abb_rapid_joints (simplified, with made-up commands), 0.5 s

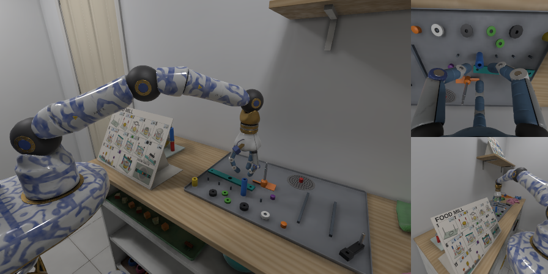R joints 48 59 6 48 -6 73 -104, 504 -445 118, 0 0 -100, 49 87 0, 36, tips 0 -26 146, 23 13 147, -22 13 146. Torso joints 579. Base. Camera -95 -683 504, 76 53 -38, 57 -82 0
MoveAbsJ [47.5,59.2,6.1,48.1,-5.5,72.7,-103.7], v10, fine, tool0;
g_MoveTo 35.7;
Set_thumb [0.0,-25.6,146.1];
Set_index [22.6,12.8,146.5];
Set_middle [-22.2,13.3,146.1];
Set_torso [578.7];
Set_base [0.0,0.0,0.0];

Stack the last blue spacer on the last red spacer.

MoveAbsJ [47.4,62.0,6.0,48.9,-5.7,69.1,-103.5], v80, fine, tool0;
g_MoveTo 31.9;
Set_thumb [0.0,-23.6,146.1];
Set_index [20.1,11.3,146.0];
Set_middle [-20.7,11.8,146.1];
Set_base [0.0,-0.2,0.0];
